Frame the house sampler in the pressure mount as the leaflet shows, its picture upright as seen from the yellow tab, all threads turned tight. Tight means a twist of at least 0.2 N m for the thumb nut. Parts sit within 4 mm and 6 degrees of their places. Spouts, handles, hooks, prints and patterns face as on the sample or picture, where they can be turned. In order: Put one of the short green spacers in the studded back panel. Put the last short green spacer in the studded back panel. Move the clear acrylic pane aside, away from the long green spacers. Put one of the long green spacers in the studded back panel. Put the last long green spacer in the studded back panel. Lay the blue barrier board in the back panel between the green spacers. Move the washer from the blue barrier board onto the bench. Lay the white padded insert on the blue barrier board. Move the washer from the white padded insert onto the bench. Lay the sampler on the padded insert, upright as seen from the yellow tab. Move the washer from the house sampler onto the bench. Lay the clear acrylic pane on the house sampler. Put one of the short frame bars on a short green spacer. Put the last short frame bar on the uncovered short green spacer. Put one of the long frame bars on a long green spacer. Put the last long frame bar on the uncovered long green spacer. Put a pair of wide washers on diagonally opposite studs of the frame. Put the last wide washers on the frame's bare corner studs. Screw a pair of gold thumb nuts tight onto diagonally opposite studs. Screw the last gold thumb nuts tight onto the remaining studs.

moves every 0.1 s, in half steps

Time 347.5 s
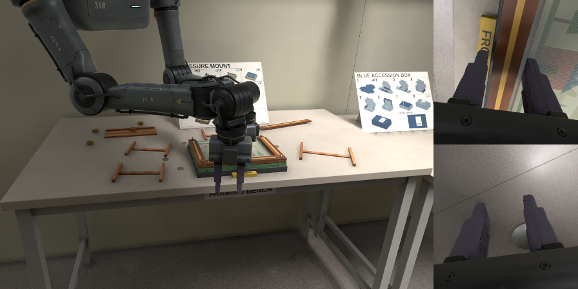C522 R509600428500600500600500496040e426549456 L523612496501600501478500598040e464560564

hold
L500480500
L503460504500504498508
L519450527500520498500
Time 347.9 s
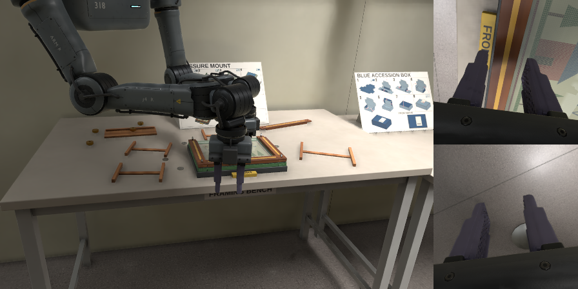C522 R509600428500600500600500496040e426549456 L523606497502600500482500598040e465560565

L534450555499538496500
L547468577499552494500
L555488588501562494500
L557498589501566494500
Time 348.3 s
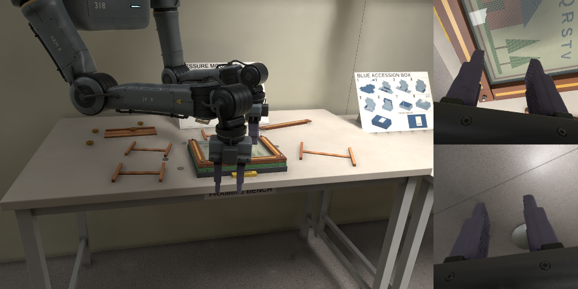C522 R509600428500600500600500496040e426549456 L534600514506600498524500597048e463560571

L557498591501566494500
L554500594503566495500
L550500597504568497500
L545500600504566499500
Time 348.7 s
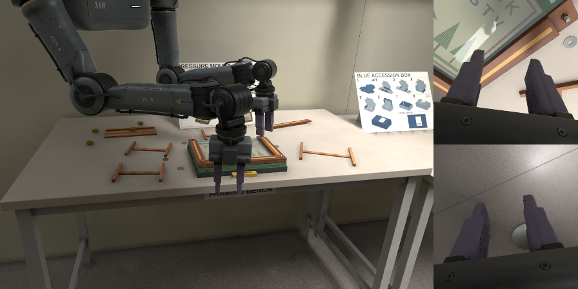C522 R509600428500600500600500496040e426549456 L546600536507600496569498573048e458561569

L539500601506566501500
L537500601509566502500
L537500603509566502500
L537500603507566503500
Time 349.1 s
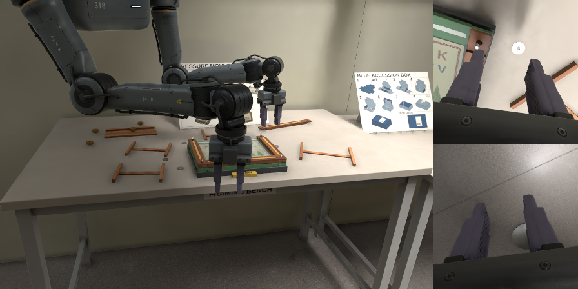C522 R509600428500600500600500496040e426549456 L554600559503600498595497530048e462560566

L537500603505566503500
L539500601505566503500
L541500600504566501500
L543498600502566502500
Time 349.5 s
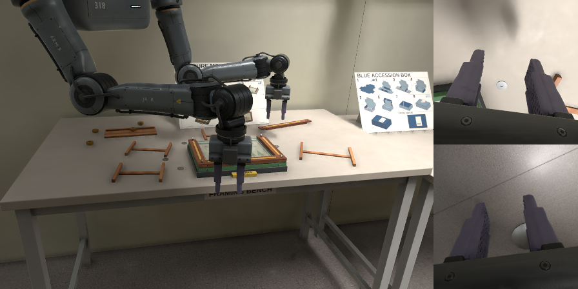C522 R509600428500600500600500496040e426549456 L562600582501600499598499479048e474558568

L545498600502566502500
L547500599502566500500
L547500599500566500500
L546498597500566500500
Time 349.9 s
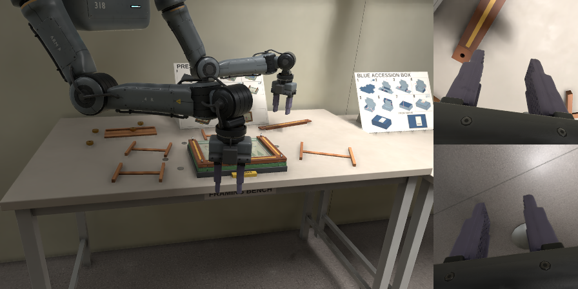C522 R509600428500600500600500496040e426549456 L573600604499600500575500433048e489552578

L543498592500562498500
L534498573502550500500
L524500551502534500500
L511500524500516500500
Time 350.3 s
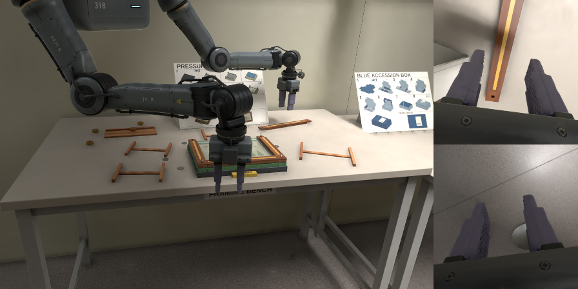C522 R509600428500600500600500496040e426549456 L579600618499600500548500412048e499545592

L501500506500504498500
hold
L500502500500500500500
hold
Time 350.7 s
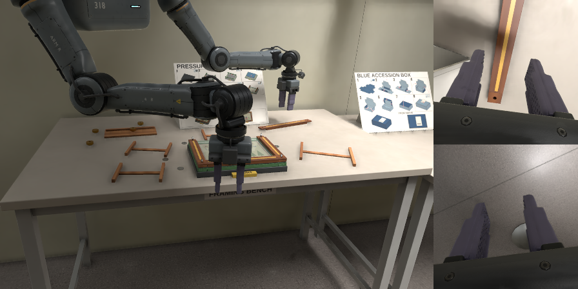C522 R509600428500600500600500496040e426549456 L579600619500600500547500412048e499544593

hold
L500518498
L500538498
L500556500
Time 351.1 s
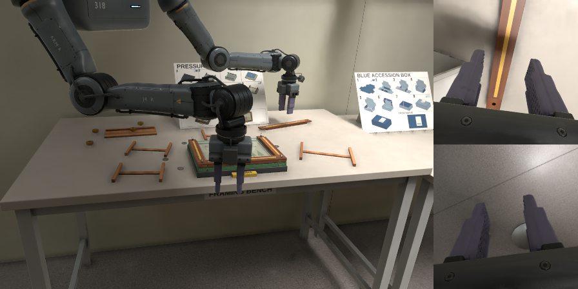C522 R509600428500600500600500496040e426549456 L579604618500600500548500412048e498544595

L500568502
L500564502
L500550500
L500534500
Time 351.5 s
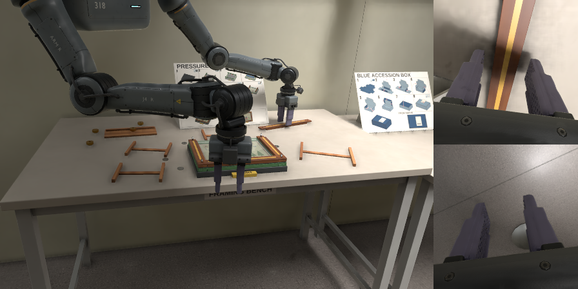C522 R509600428500600500600500496040e426549456 L579619619500600500548500412048e498542600

L500520502
L500510500
L500502500
hold
L500500500500500500460
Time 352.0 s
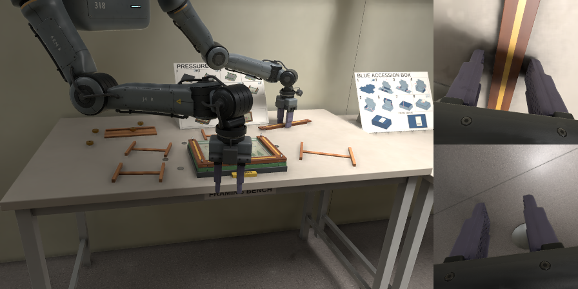C522 R509600428500600500600500496040e426549456 L579621619500600500548500412048e498542601

L500500500500500500460
L500500500500500500460
hold
L500500500500500500460
L500500500500500500472
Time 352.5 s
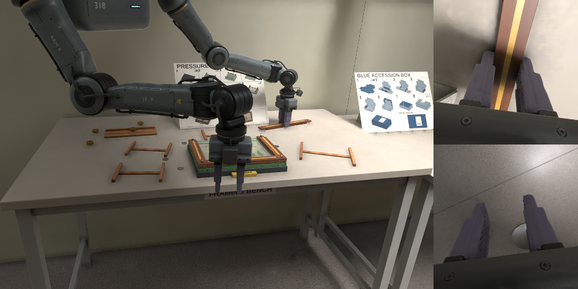C522 R509600428500600500600500496040e426549456 L579621619500600500548500412027e498542601

hold
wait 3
R500496500 L500496500
R500484500e500484500 L500482500e497488496
R500468500e500466500 L500466500e497470496
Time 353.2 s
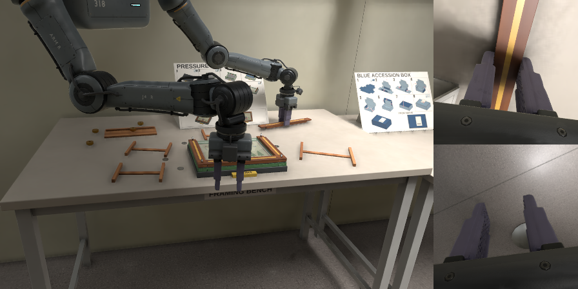C522 R509597428500600500600500496040e426548455 L579618619500600500548500412027e498541600

R502454500e500458500 L502454500e500460498
R502450500e500458498 L502450500e500460498
R500452500e500458498 L500452500e500460498
R498460500e500458500 L500458500e500458500
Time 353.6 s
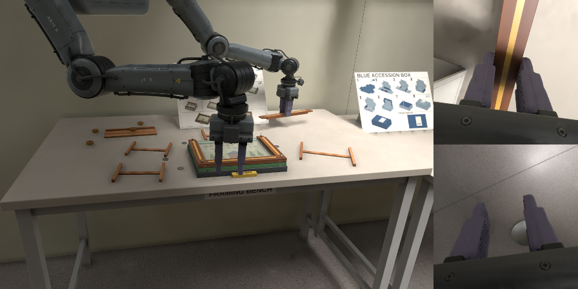C522 R509586428500600500600500496040e426539455 L579607619500600500548500412027e498532600

R500460500e500458500 L500458500e500458500
R500464500e500460502 L500462500e500458502
R500476500e501462504 L500476500e503460504
hold
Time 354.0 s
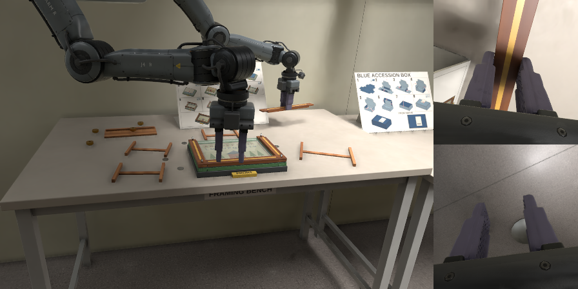C522 R509580428500600500600500496040e426530455 L579600619500600500548500412027e498523600

hold
hold
hold
hold
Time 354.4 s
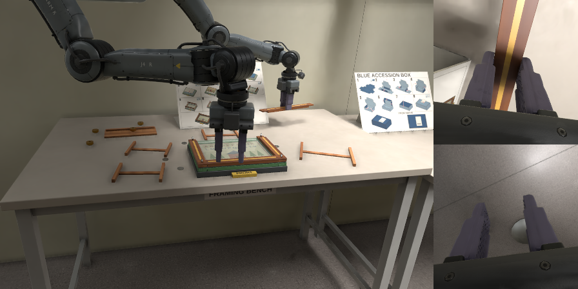C522 R509580428500600500600500496040e426529456 L579601619500600500548500412027e498522600

R500498500 L489498482500486500500
R500498500 L474498458500468500500
L457502433500452500500
L446502418500440500500
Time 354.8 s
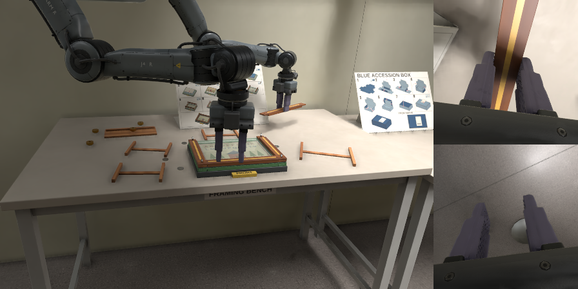C522 R509580428500600500600500496040e426529455 L573600608501600500571500429027e490529593

L441500413500434502500
L441498411500434502500
L443498411500434500500
L443500409500432500500
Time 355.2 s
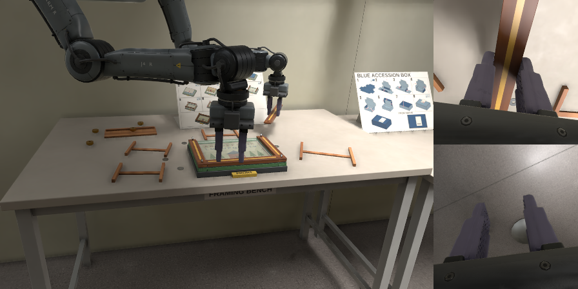C522 R509580428500600500600500496040e426529455 L559600588500600500597500474027e473538579

L443500409500432500500
L443500411500434500500
L443500411498434500500
L443500411498432500500
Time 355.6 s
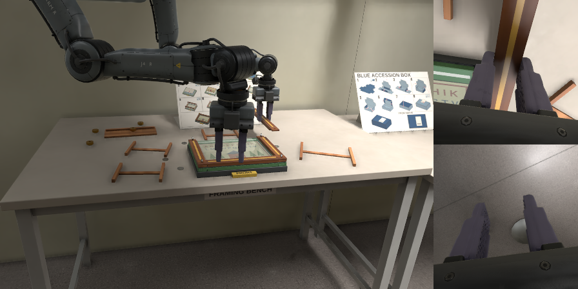C522 R509580428500600500600500496040e426529455 L547600567500600500597500526027e458541573

L443500411500432502500
L441500411500434502500
L441500411500434500500
L443500411498432500500
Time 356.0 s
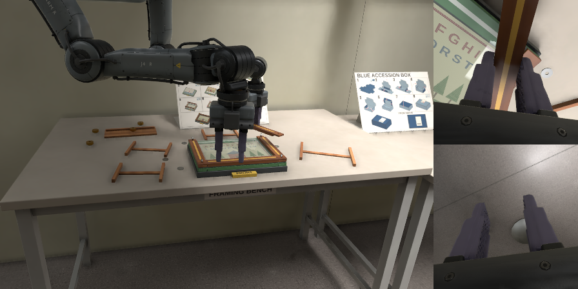C522 R509580428500600500600500496040e426529455 L534600547500600500571500571027e449541576

L443500411498432500500
L443500411500434500500
L443500413500434500500
L446498416498436500500
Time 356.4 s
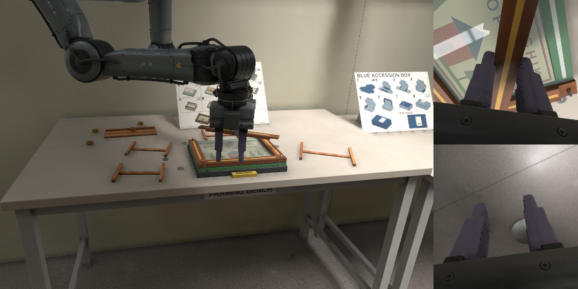C522 R509580428500600500600500496040e426529455 L521600527500600500526500596027e448541579

L457498433498450500500
L471500454500466500500
L486500478500482502500
hold
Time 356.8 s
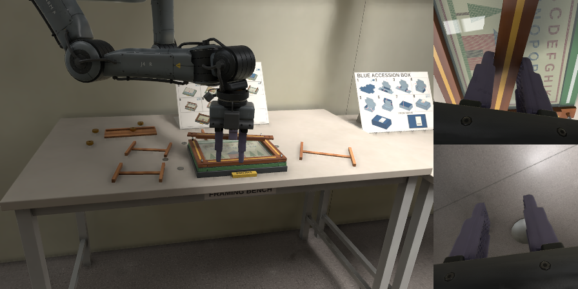C522 R509580428500600500600500496040e426529455 L516600519500600500504500600027e451541579

hold
hold
B500500505
B500500518
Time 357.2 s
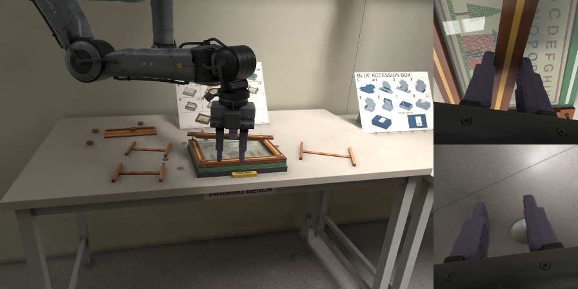C522 R510580428500600500600500496040e426529456 L516600519500600500504500600027e450541579

B500500535
B500500550
B500500558
B500500558
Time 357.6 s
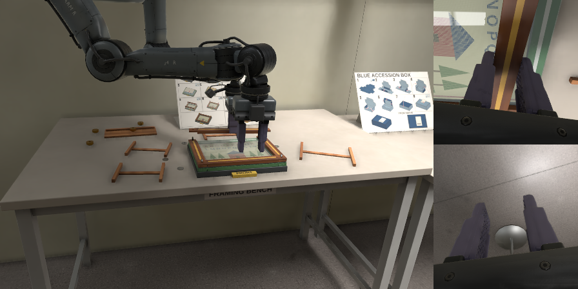C522 R525580446500600500599500513040e436529459 L516600537500600500487500599027e443541584

B500500551
B500500538
B500500520
hold
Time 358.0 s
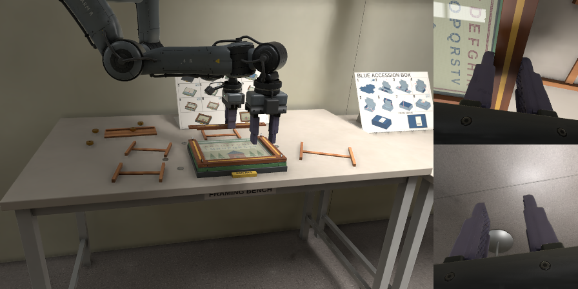C522 R532580458500600500597500522040e444529462 L514600547500600500478500598027e435541587

hold
hold
hold
L500502500
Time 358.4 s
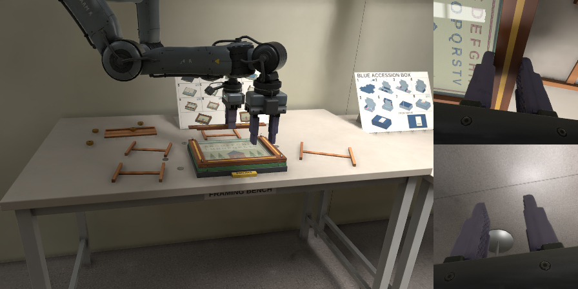C522 R532580457500600500598500522040e444529462 L514600547500600500478500598027e436541587

L500518498
L500534498
L500536498
L500530498
